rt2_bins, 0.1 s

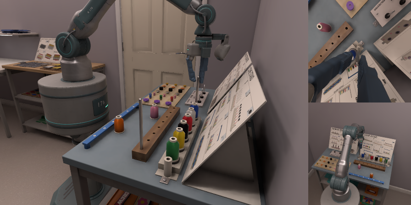R 668 -24 189, 0 -1 -100, 91 42 0, 20. Base. Camera 716 -834 395, -27 89 -37, 95 30 1

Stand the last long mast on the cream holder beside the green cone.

0 127 124 141 128 129 128 199 128 128 128
